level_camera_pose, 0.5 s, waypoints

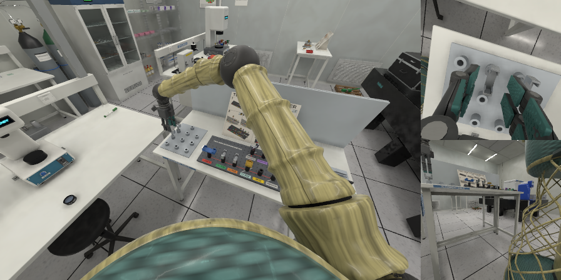R -261 579 705, 0 100 0, 41 0 91, 46. Base. Camera 1558, 0 71 71, 100 0 0
R435645426500600500541500591046 B500500500

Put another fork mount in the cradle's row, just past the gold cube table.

R435654426
